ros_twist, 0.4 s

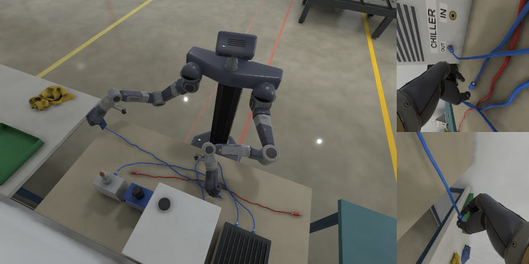R 470 -706 78, 13 -73 -67, 98 17 0, 4, tips 15 34 124, 15 60 126, 7 45 62, -10 43 56, -22 42 51. L 570 148 39, 7 65 -76, -99 11 0, 17, tips 15 -25 125, 15 -70 126, 6 -44 74, -10 -40 66, -21 -39 59. Base. Camera 945 148 1058, -55 -19 -81, -37 93 4

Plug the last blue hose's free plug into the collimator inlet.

right_twist: {linear: {x: 0.000, y: 0.000, z: 0.000}, angular: {x: 0.00, y: 0.00, z: 0.00}}
right_gripper: {position: 0.000}
right_thumb: {thumb_x: 0.000, thumb_y: 0.000, thumb_z: 0.000}
right_index: {index_x: 0.000, index_y: 0.000, index_z: 0.000}
right_middle: {middle_x: 0.000, middle_y: 0.000, middle_z: 0.000}
right_ring: {ring_x: 0.000, ring_y: 0.000, ring_z: 0.000}
right_little: {little_x: 0.000, little_y: 0.000, little_z: 0.000}
left_twist: {linear: {x: 0.000, y: 0.008, z: -0.055}, angular: {x: 0.25, y: -0.04, z: 0.00}}
left_gripper: {position: 0.017}
left_thumb: {thumb_x: 0.000, thumb_y: 0.000, thumb_z: 0.000}
left_index: {index_x: 0.000, index_y: 0.000, index_z: 0.000}
left_middle: {middle_x: 0.000, middle_y: 0.000, middle_z: 0.000}
left_ring: {ring_x: 0.000, ring_y: 0.000, ring_z: 0.000}
left_little: {little_x: 0.000, little_y: 0.000, little_z: 0.000}
cmd_vel: {linear: {x: 0.000, y: 0.000}, angular: {z: 0.000}}
